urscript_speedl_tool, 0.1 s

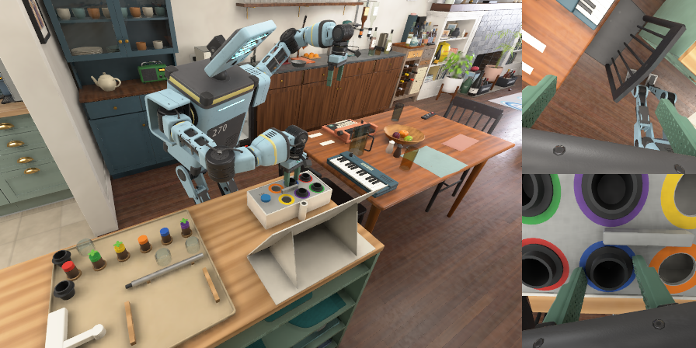R 139 665 885, 0 100 0, -72 0 -70, 52. L 365 368 1306, 0 100 0, -59 0 -81, 110. Base. Camera 756, 1 58 81, 100 -1 0

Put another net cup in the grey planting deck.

speedl(in_tool([0.000, 0.000, -0.039, 0.00, 0.00, 0.00]), a=5) # right
rq_move(134) # right
speedl(in_tool([0.000, 0.000, 0.000, 0.00, 0.00, 0.00]), a=5) # left
rq_move(0) # left
set_base([0.000, 0.000, 0.00])
